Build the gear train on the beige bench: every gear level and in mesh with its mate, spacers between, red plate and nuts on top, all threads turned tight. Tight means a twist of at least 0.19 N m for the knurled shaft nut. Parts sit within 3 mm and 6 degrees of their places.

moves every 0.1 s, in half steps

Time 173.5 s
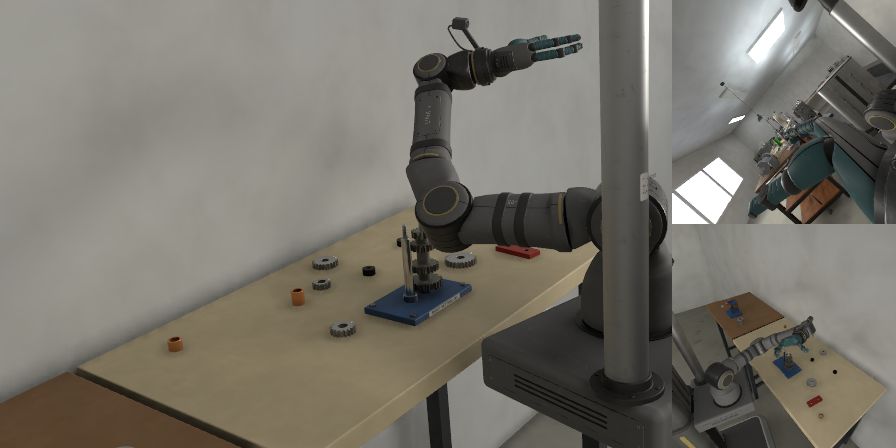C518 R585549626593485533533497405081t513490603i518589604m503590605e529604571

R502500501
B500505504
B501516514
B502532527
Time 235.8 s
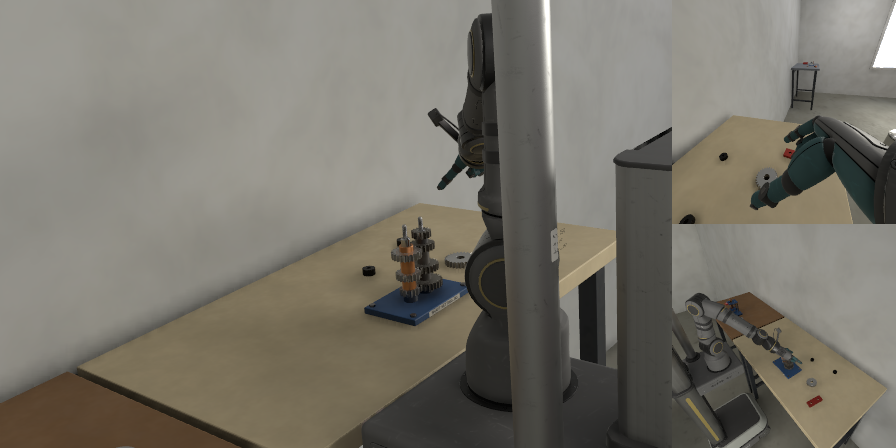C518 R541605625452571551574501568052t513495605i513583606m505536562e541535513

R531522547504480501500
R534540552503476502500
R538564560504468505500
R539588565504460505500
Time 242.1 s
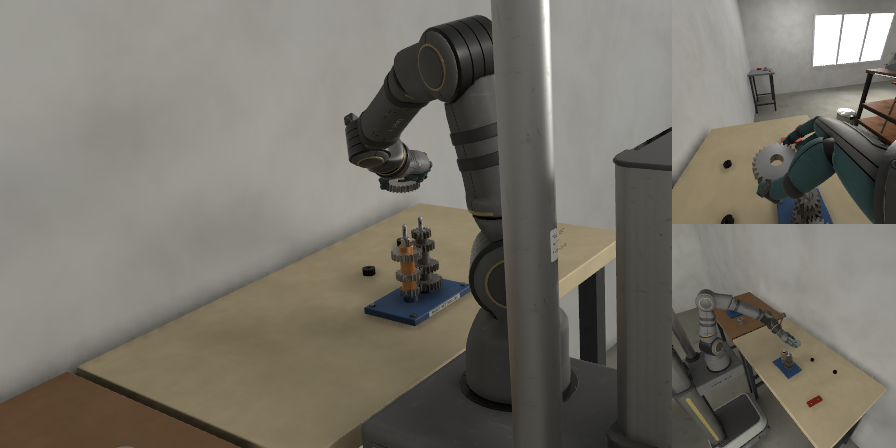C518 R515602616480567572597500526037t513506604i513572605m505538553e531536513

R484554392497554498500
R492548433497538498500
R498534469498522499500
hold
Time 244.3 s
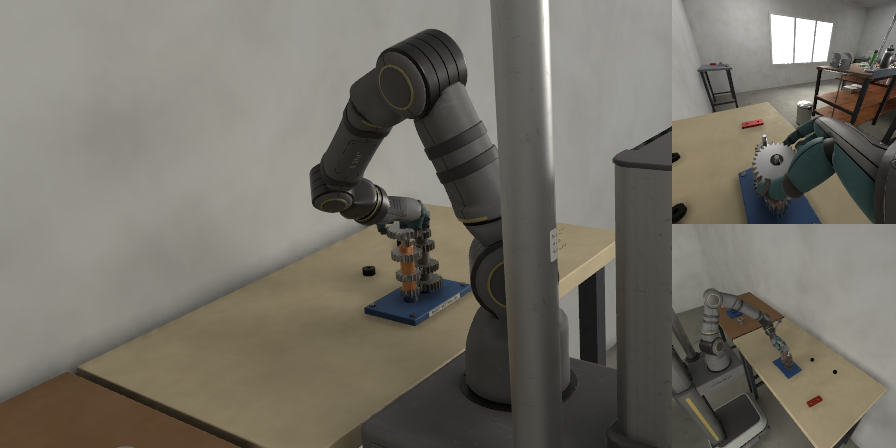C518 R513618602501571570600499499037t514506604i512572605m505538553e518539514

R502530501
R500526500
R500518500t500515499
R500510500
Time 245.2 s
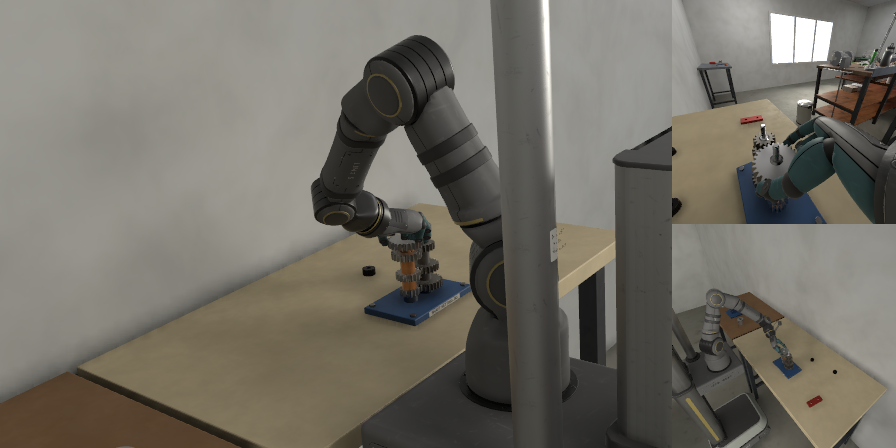C518 R513622602501571570600499499037t514505605i512573605m505538553e514541514

R501484488503498500500i500501500
R510452500507490500500t500498500i500502500
R526420519513482502500t500498500i500502500
R559418552515476503500t500495500i500505500m500499502
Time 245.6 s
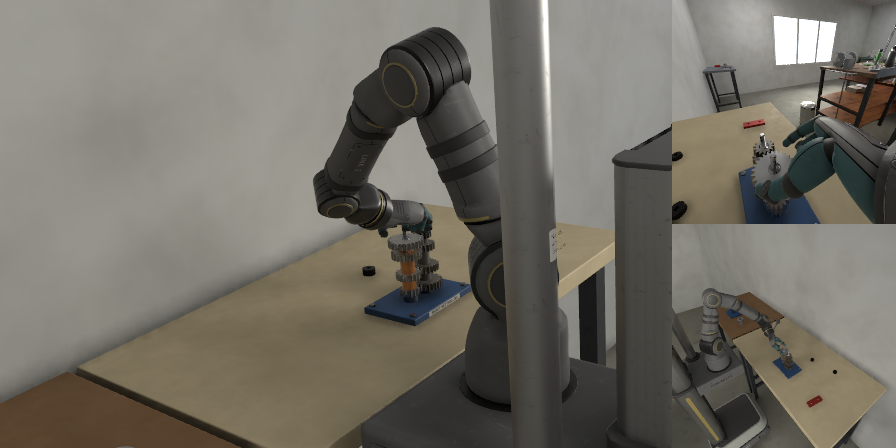C518 R514616602498569572600499503041t514503604i512575605m505538553e521538513

R593438576515474503500t499495500i500505500m500499505
R619476588513476502500
R633508586512478501500i501502500m500500505
R632528577507480500500m500500505
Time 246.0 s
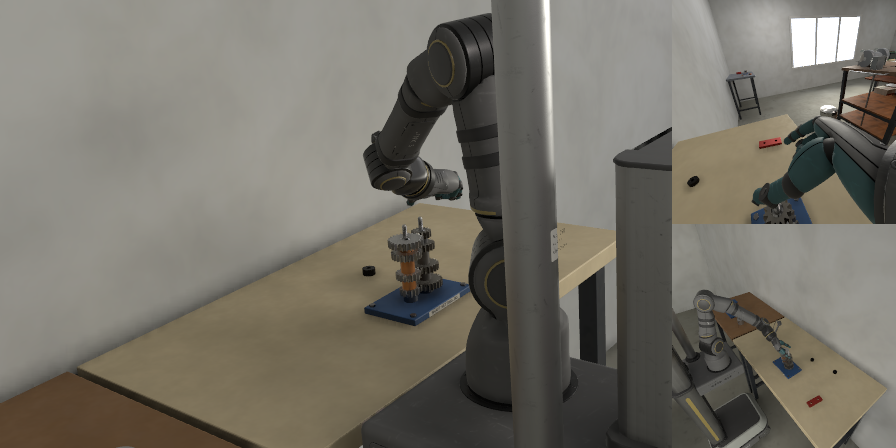C518 R530609615487563576599500517048t513498604i512580605m505537558e533536514

R623540566504482501500
R605540553502486501500
R589538541500488500500m500500501
R572536534500490500500
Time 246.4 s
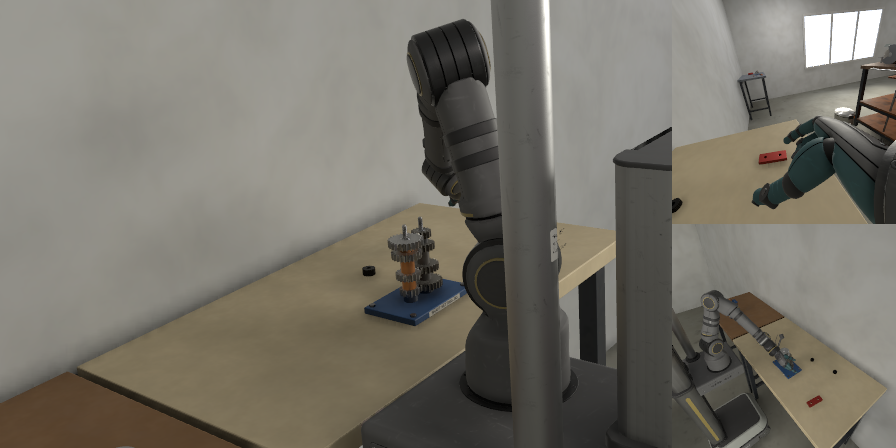C518 R548614625479561576597500526048t513498604i513580605m505537562e526538520

R564536531498490499500
R559536530500490500500
R558536532500488500500
R558538532500486500500
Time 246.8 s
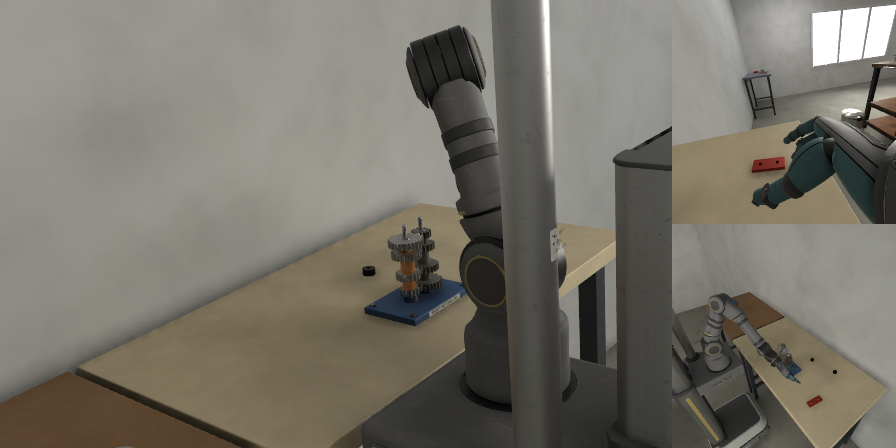C518 R558620630476561575595500531048t513498604i513580605m505537562e528541530

R559540535500484500500
R560544536500480500500
R561546542500476500500
R560552543499472502500
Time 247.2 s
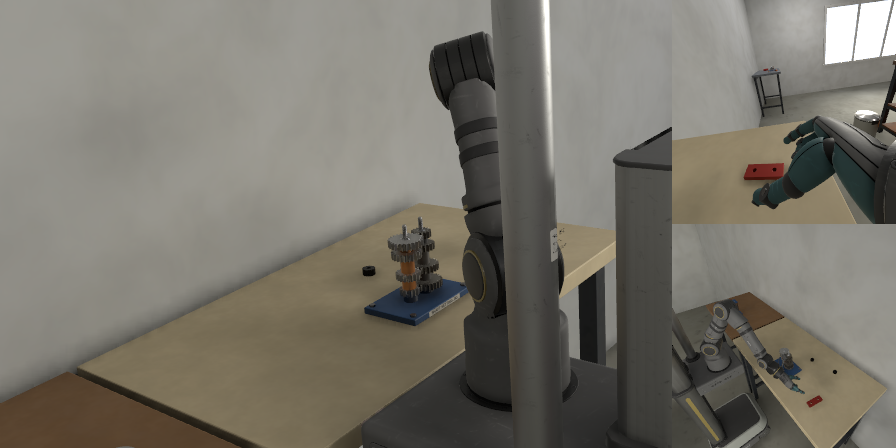C518 R567627635468561572591499541048t513498604i513580605m505537562e536545540

R557558548497468500500
R548564549498464499500
R538568550498462499500
R522558541500470500500
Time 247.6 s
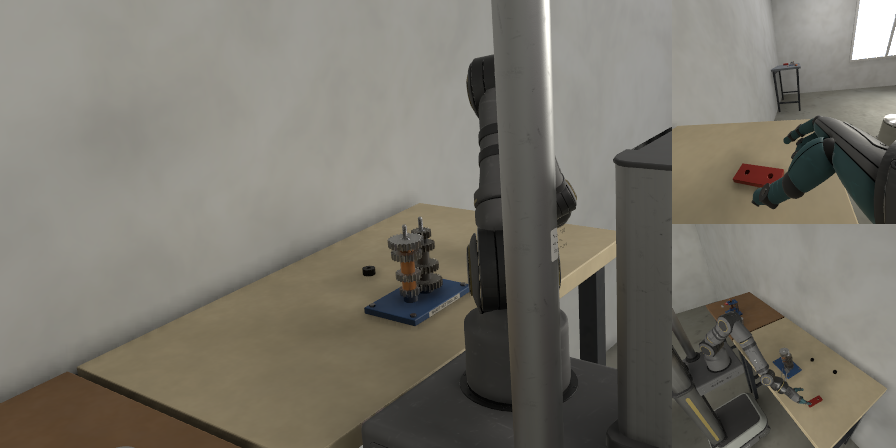C518 R575637643455562564582500557048t513498604i513580605m505537562e550553550

R509544529500480500500
R501526516
R497512508
hold
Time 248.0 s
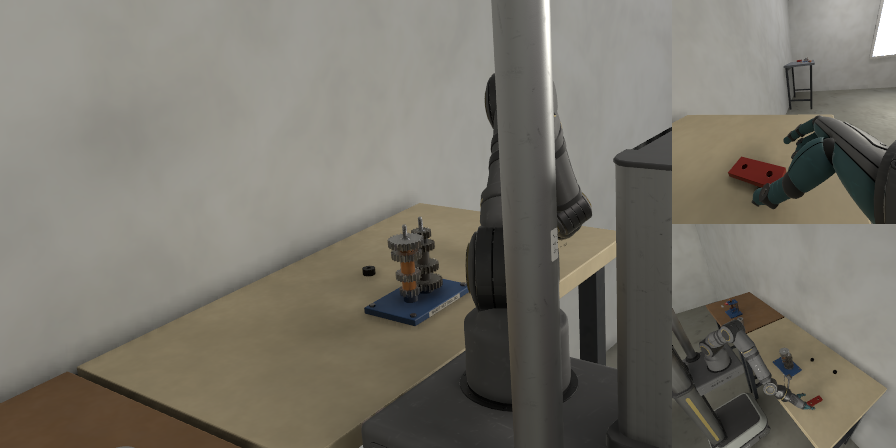C518 R576643647450562560577500564048t513498604i513580605m505537562e555559554

hold
hold
R490508510t500503500i500497500
R480520520t500509500i500492500
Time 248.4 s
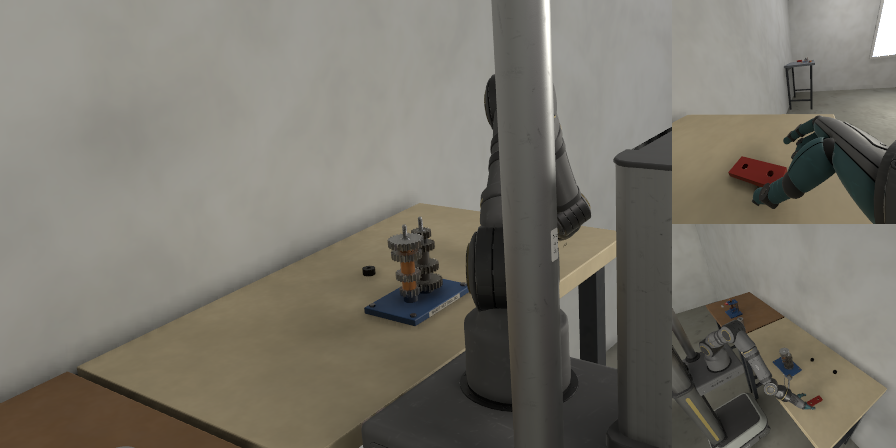C518 R576644648450562560577500564046t513499605i513579605m505537562e554559554

R470534535500498500500t500512500i500488500
R465542539t500508500i500494500
R470536535i500496500
R479524522t500499500i500498500
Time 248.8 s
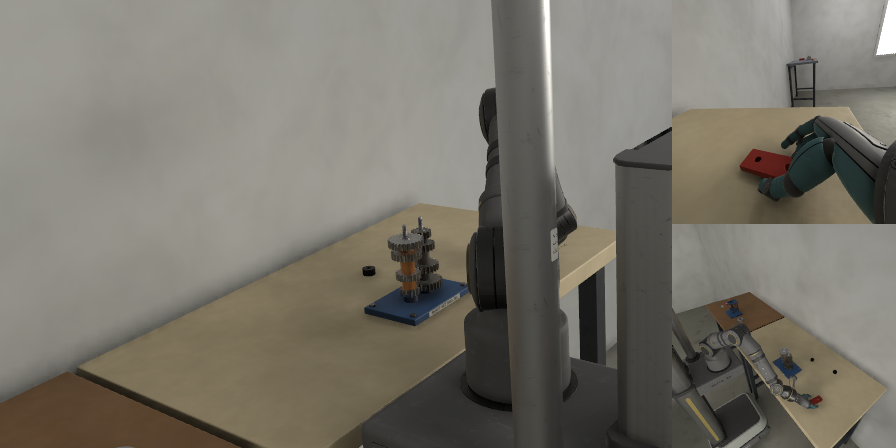C518 R571650653449562559576500565032t513509605i513570605m505537562e553565559

Rt500502500i500496500
R495504504t500503500i500497500
Rt500504500i500496500
Rt500501500i500499500
Rt500503500i500496500
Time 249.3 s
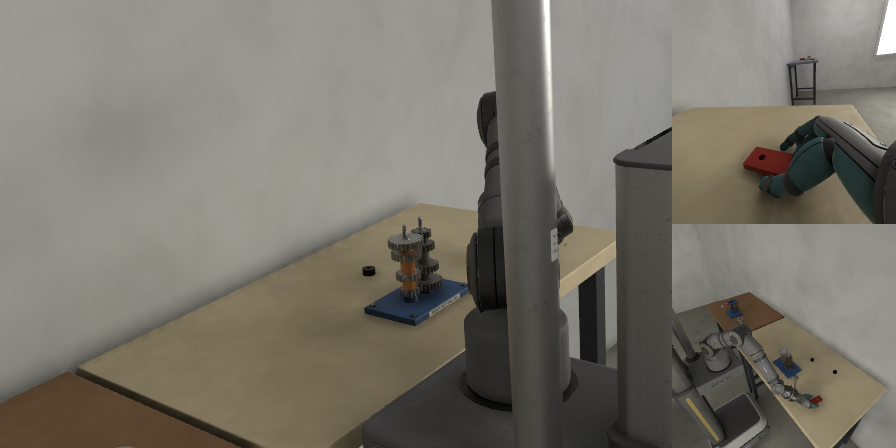C518 R570651654449562560576500565026t513512605i513565605m505537562e552566560

Rt500501500i500501500
Rt500504500i500495500
Rt500505500i500495500
hold
Rt500504500i500494500
